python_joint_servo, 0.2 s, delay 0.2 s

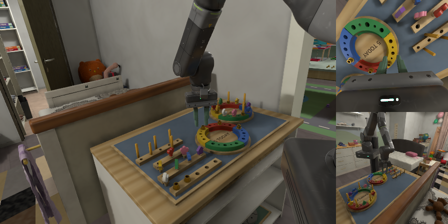R joints -52 60 87 0 33 30, 426 356 86, 0 0 -100, -37 93 0, 26. Torso joints 421. Base. Camera -276 232 439, 87 32 -39, 31 -95 -9
arm.servo_j([-0.899, 1.046, 1.512, -0.003, 0.577, 0.520])
arm.gripper.move(0.026)
torso.move(0.421)
base.move(0.000, 0.000, 0.000)

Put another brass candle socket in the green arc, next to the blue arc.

arm.servo_j([-1.061, 0.986, 1.708, -0.002, 0.444, 0.682])
